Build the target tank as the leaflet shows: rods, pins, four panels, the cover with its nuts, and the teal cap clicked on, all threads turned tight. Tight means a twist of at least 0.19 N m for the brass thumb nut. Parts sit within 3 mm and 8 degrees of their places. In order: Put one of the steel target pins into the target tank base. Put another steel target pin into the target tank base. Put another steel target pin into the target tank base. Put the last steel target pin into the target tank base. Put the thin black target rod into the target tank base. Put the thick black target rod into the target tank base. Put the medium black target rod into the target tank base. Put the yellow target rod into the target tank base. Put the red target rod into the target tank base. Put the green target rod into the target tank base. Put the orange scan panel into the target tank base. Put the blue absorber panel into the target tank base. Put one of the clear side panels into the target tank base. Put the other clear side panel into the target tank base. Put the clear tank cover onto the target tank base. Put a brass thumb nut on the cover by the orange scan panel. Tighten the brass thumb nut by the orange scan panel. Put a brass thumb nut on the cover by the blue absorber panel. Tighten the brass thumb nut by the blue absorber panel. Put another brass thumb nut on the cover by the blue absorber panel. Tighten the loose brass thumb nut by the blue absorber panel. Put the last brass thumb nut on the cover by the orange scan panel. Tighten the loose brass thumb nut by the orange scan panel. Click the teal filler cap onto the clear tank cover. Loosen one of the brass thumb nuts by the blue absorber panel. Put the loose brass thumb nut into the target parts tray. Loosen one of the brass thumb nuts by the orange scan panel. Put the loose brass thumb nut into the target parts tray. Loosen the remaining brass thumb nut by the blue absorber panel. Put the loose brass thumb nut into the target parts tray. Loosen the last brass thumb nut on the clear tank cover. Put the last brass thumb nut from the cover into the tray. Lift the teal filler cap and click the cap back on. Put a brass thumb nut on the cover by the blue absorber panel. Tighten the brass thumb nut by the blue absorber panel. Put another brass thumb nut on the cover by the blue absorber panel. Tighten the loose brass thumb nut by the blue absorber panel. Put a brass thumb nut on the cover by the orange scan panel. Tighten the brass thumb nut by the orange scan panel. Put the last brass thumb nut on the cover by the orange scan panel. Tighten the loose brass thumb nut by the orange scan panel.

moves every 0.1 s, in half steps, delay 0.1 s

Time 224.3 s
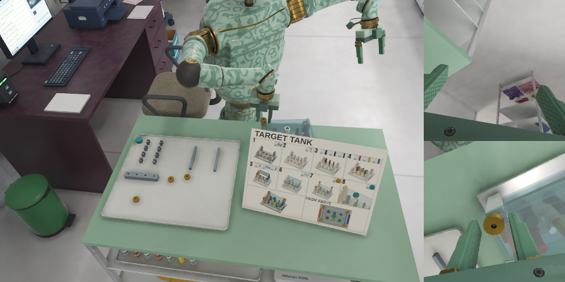C547 R533740496497600499597503476035e469662478 L651710550519592466587500549110e651674640

R500500500500412500500
R500498500500394500500
R500500500500390500500
R499500502500390500500
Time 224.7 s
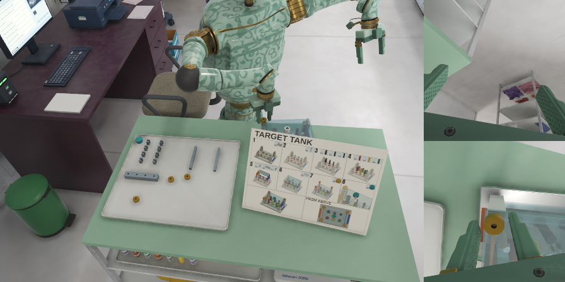C547 R533740496498600499592503539035e468666477 L651710550519592466587500549110e651674640

R499500502500388500500
R500500500500388500500
R500500500500390500500e491536496
R500498500500390500500
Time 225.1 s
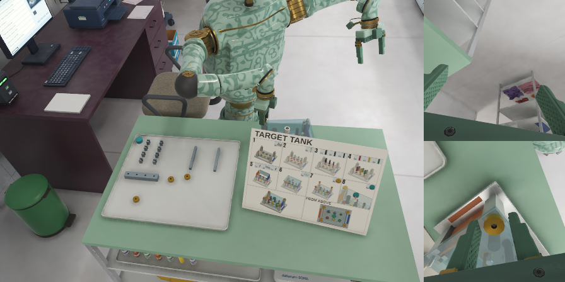C547 R534740497499600498533502594035e466672476 L651710550519592466587500549110e651674640

R500500500498390499500
R500500500498388499500
R499500502499388502500
R499500502499390502500
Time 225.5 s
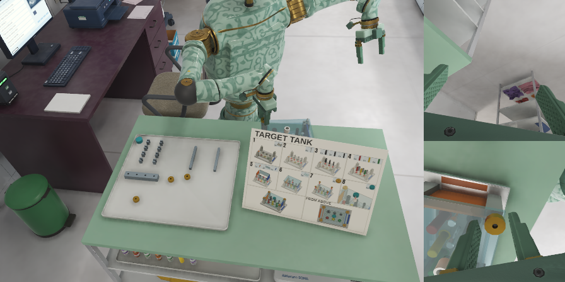C547 R534740497500600499452501588035e465679476 L651710550519592466587500549110e651675640

R499500502500390500500
R500500500500390500500e497536501
R500500500500390500500
R499500502500390500500
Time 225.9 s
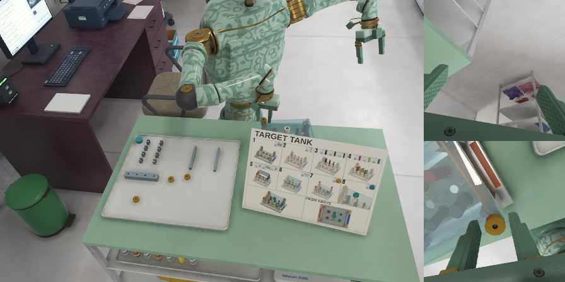C547 R534740497500600500403500523035e464686476 L651710550519592466587500549110e651675640

R499498502500390500500
R499498502500390500500
R500500500500390500500
R498500499500388500500e504538506
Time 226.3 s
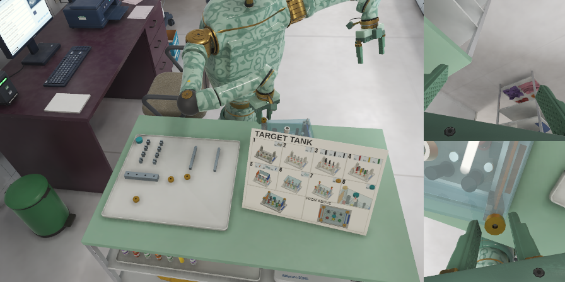C547 R534740497499600501417500444035e465692477 L651710550519592466587500549110e651675640

R497500501500390500500
R499500502500394500500
R499500502500398500500
R500500500500412500500
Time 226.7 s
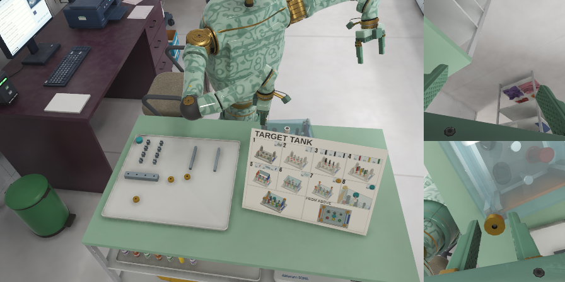C547 R534740497498600501484501401035e466699478 L651710550519592466587500549110e651675640

R500500500500424500500
R500500500500444500500
R497500501500462500500
R497498501500480500500
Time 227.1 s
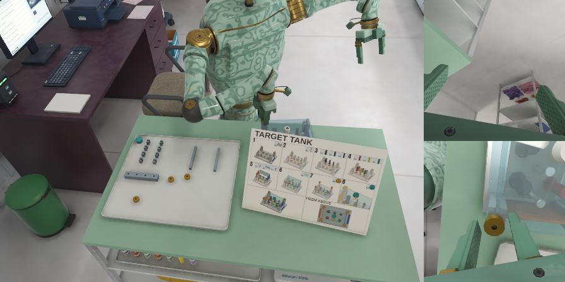C547 R534740497497600501534501406035e467703479 L651710550519592466587500549110e651675640

hold
R500500500
R500500500500502500465
hold
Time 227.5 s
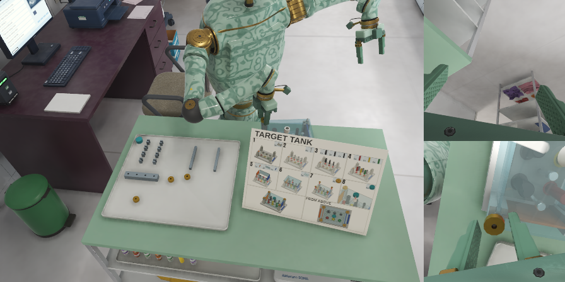C547 R534740497497600500539502408035e467704479 L651710550519592466587500549110e651675640

hold
hold
R500498500500506500500
R500498500500544500500e498494499
R500498500500586500500
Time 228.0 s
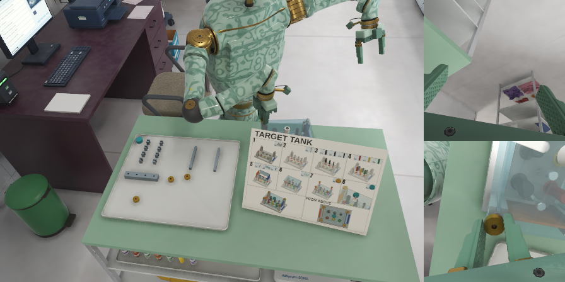C547 R534740497497600501537502407023e467704479 L651710550519592466587500549110e651675640

R500498500498604499500
R500498500498606499500
R498498499500606500500
R498498499500608500500e493474495
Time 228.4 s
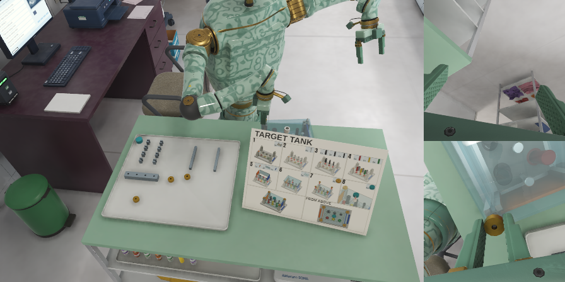C547 R534740497499600501468500405022e466698478 L651710550519592466587500549110e651675640

R498498499500608500500
R498498499500606500500
R499498502500608500500
R499498502500608500500
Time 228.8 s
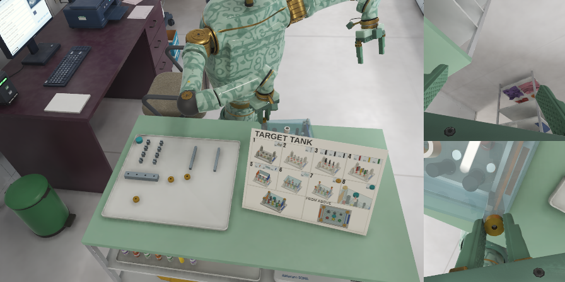C547 R534740497499600500410500457022e464692477 L651710550519592466587500549110e651675640

R499498502500608500500
R499498502500606500500
R500498500500608500500e499478497
R500498500500606500500
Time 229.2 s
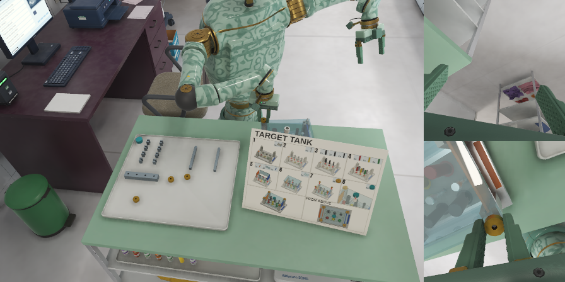C547 R533740497500600499407500536022e464685476 L651710550519592466587500549110e651675640

R500498500500606500500
R500498500500608500500
R500498500500610500500
R500498500500608500500
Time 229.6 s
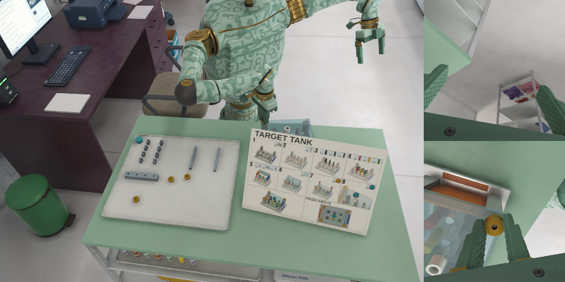C547 R533740497499600499461501592022e465679476 L651710550519592466587500549110e651675640

R500498500500606500500
R500498500500606500500
R500498500500608500500
R500498500498608499500e507476503
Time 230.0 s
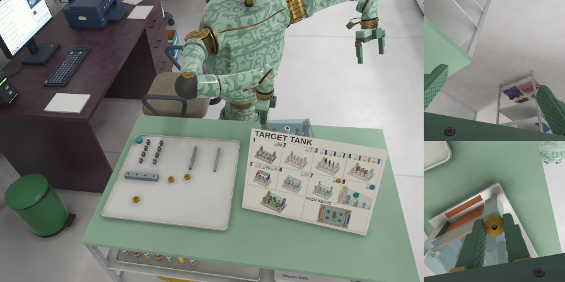C547 R533740497498600498539502592022e466672476 L651710550519592466587500549110e651675640

R500498500498608499500
R500498500500606500500
R500498500500598500500
R500498500500588500500
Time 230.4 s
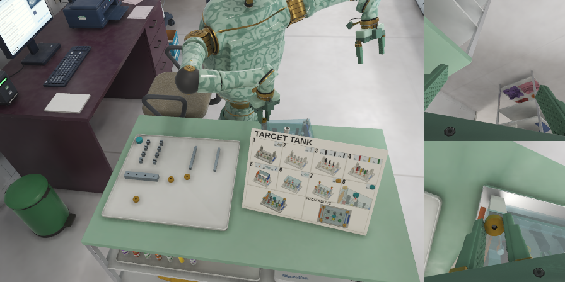C547 R533741497498600499594503535022e468667477 L651710550519592466587500549110e651675640

R500498500500574500500
R500498500500556500500
R500498500500532500500
hold
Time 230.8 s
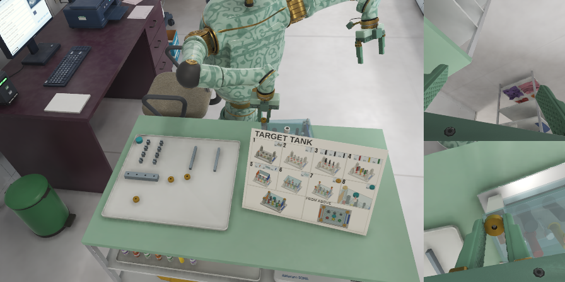C547 R533741497497600499598503480022e469662478 L651710550519592466587500549110e651675640

R500498500500502500500
hold
hold
R500498500500500500514
hold
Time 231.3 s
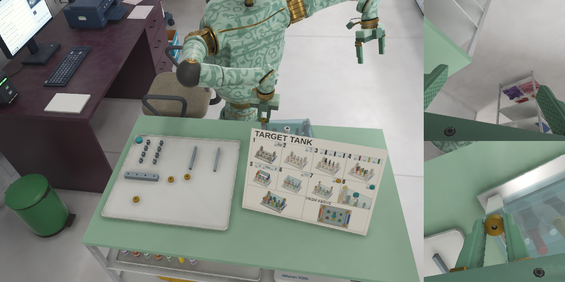C547 R533741497497600499597502475022e469662478 L651710550519592466587500549110e651675640

hold
hold
R498500499500492500500
R498500499500452500500
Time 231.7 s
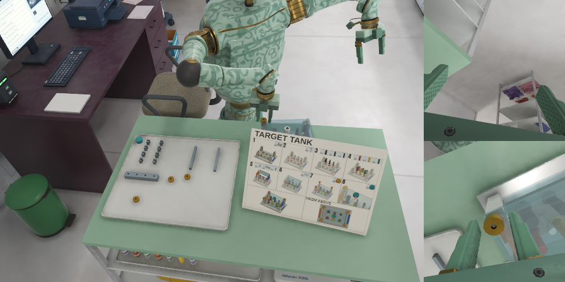C547 R533740497497600499597502475036e469661478 L651710550519592466587500549110e651675640

R500500500500412500500
R499500502500394500500
R499500502500390500500
R500500500500390500500e492536494
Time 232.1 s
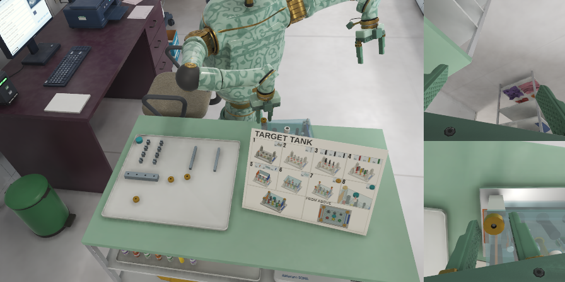C547 R533740497498600499596502529036e468666477 L651710550519592466587500549110e651675640

R500500500500390500500
R498500499498390499500
R500500500498388499500
R499500502499388502500
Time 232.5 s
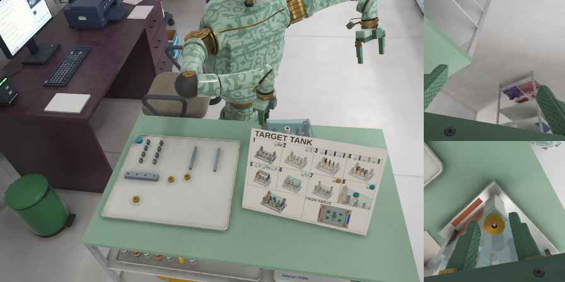C547 R533740497499600498543502590036e466673476 L651710550519592466587500549110e651675640

R499500502499388502500
R500500500500390500500
R500500500500390500500
R499500502500390500500e497536501
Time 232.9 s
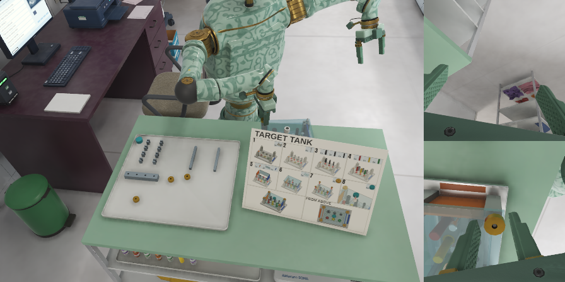C547 R534741497499600499462501592036e465679476 L651710550519592466587500549110e651675640

R499498502500388500500
R500500500500388500500
R500500500500388500500
R499500502500388500500
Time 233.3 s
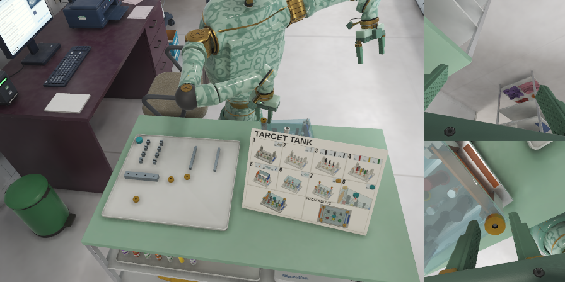C547 R534740497500600500406500534036e464686476 L651710550519592466587500549110e651674640

R499500502498390499500
R499500502498390499500
R499498502500388500500e505536504
R499500502500388500500
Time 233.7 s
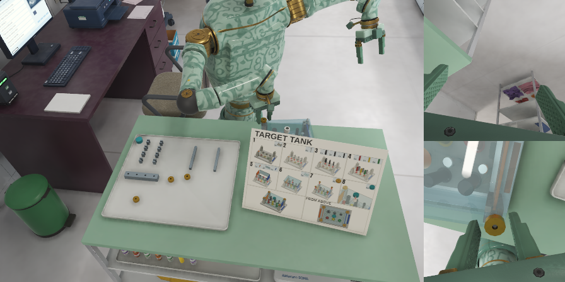C547 R534741497499600500411499453036e465692477 L651710550519592466587500549110e651675640

R498500499500390500500
R498500499500392500500
R500500500500398500500
R499500502500410500500e508532508
